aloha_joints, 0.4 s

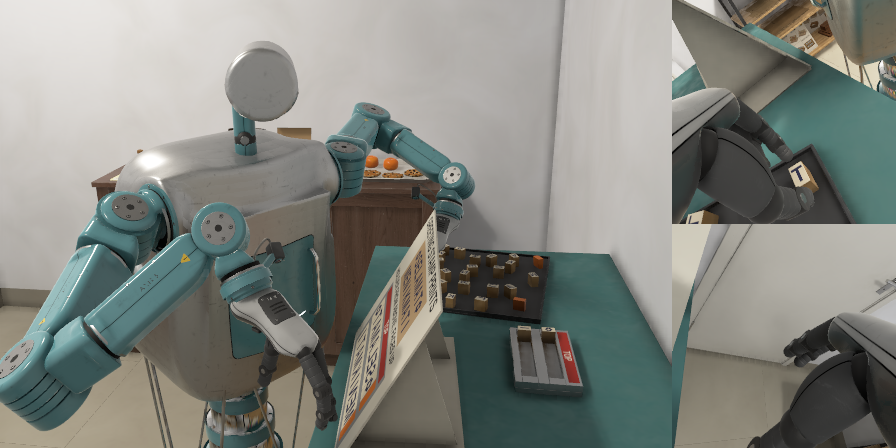R joints 66 51 -35 132 55 -107 55, 468 -238 176, 0 0 -100, 100 0 0, 96, tips 15 -12 123, 21 106 124, 4 106 125. L joints 86 128 -98 133 125 -64 -68, 185 381 59, -19 -10 -98, -48 88 0, 18, tips 15 -24 124, 15 -70 126, 7 -44 74. Torso joints 260. Base. Camera 1032 -710 650, -68 66 -32, 71 71 -3
[1.503, 2.227, -1.709, 2.319, 2.174, -1.110, -1.194, 0.18, 0.015, -0.024, 0.124, 0.015, -0.070, 0.126, 0.007, -0.044, 0.074, 1.151, 0.883, -0.611, 2.296, 0.967, -1.861, 0.962, 1.00, 0.015, -0.012, 0.123, 0.021, 0.106, 0.124, 0.004, 0.106, 0.125, 0.260, 0.000, 0.000, 0.000]

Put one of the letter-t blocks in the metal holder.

[1.501, 2.225, -1.717, 2.325, 2.165, -1.097, -1.193, 0.19, 0.015, -0.024, 0.124, 0.015, -0.070, 0.125, 0.006, -0.044, 0.074, 1.152, 0.883, -0.611, 2.296, 0.967, -1.861, 0.962, 1.00, 0.015, -0.012, 0.123, 0.021, 0.106, 0.124, 0.004, 0.106, 0.125, 0.260, 0.000, 0.000, 0.000]
